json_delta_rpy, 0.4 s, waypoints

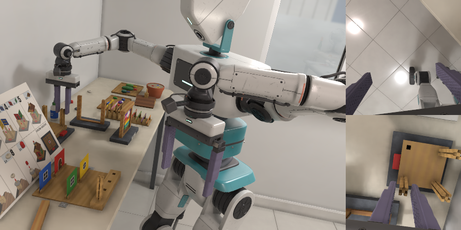R 396 -515 106, -1 0 -100, 72 -69 0, 30. L 380 290 254, 0 0 -100, 14 -99 -1, 128. Base. Camera 854 774 675, -60 -71 -37, -80 59 15

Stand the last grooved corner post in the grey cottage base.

{"right": {"position": {"x": 3.7, "y": 24.6, "z": 55.7}}, "left": {"position": {"x": -0.1, "y": 0.1, "z": -0.1}}}
